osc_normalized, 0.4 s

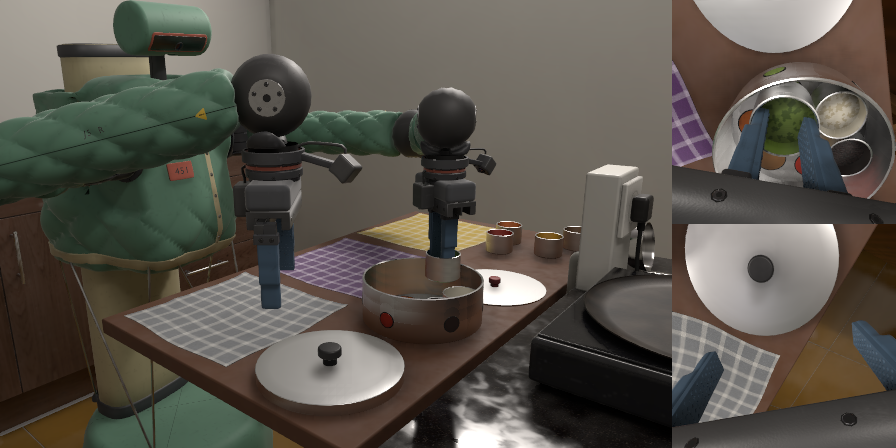R 789 -471 913, 0 0 -100, 50 -87 0, 110. L 867 -166 868, 0 0 -100, 77 -64 0, 27. Base. Camera 1189 -959 1146, -53 81 -26, 84 54 -2

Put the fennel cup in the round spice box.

[0.000, 0.000, 0.000, 0.000, 0.000, 0.000, -1.00, 0.001, 0.001, -0.048, 0.000, 0.000, 0.000, 0.41, 0.000, 0.000, 0.000]
